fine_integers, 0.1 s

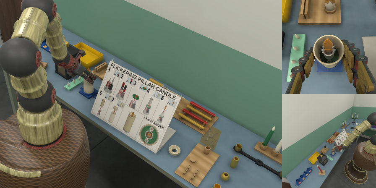R 549 81 118, 60 -16 -79, -26 -97 0, 53. Base. Camera -626 -565 1183, 73 21 -66, 35 -93 9
54918,8125,11841,28663,-3829,9919,5348,0,0,0

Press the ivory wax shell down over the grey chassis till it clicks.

54762,8107,11110,28688,-3822,9861,4377,0,1,-1
